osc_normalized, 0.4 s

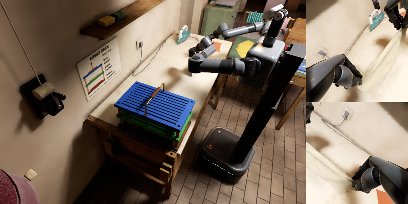R 549 -296 1018, 1 0 -100, 100 9 1, 0, tips 16 37 124, 24 50 125, 6 49 125, -13 48 121. L 544 -48 1016, -1 0 -100, -97 25 1, 0, tips 17 -38 125, 24 -50 125, 6 -48 125, -14 -43 56. Base. Camera -61 1322 1885, 44 -58 -69, -79 -61 0

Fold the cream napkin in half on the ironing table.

[0.006, 0.000, 0.015, 0.000, 0.000, 0.000, 1.00, 0.000, 0.000, 0.000, 0.000, 0.000, 0.000, 0.000, 0.000, 0.000, 0.000, 0.000, 0.000, 0.006, 0.003, 0.015, 0.000, 0.000, 0.000, 0.99, 0.000, 0.000, 0.000, 0.000, 0.000, 0.000, 0.000, 0.000, 0.000, 0.000, 0.000, 0.000, 0.000, 0.000, 0.000]
